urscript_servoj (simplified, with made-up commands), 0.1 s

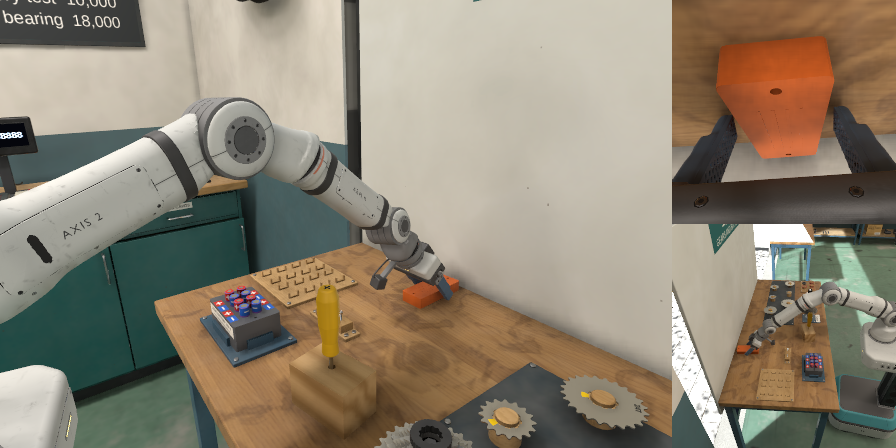R joints -18 63 65 -12 14 -164, 851 245 20, 60 14 -78, -22 97 0, 74. Torso joints 494. Camera 319 -433 446, 39 87 -31, 91 -42 -3
servoj([-0.3138, 1.1029, 1.1259, -0.2103, 0.2490, -2.8664])
rq_move(83)
set_torso([0.494])

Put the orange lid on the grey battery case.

servoj([-0.3138, 1.1040, 1.1253, -0.2107, 0.2486, -2.8660])
rq_move(175)
